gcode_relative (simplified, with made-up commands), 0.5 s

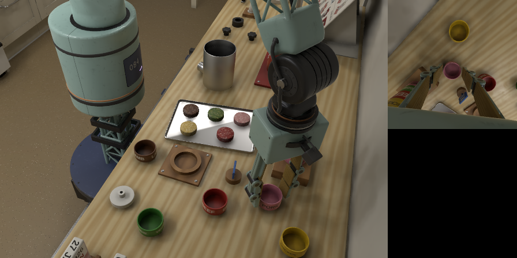R 706 -424 42, 0 0 -100, -77 -63 0, 67. Camera 702 -941 734, -24 66 -71, 94 34 1

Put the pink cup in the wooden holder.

G91 G1 X0.0 Y0.0 Z0.0 A0.0 B0.0 C0.0 S53.0
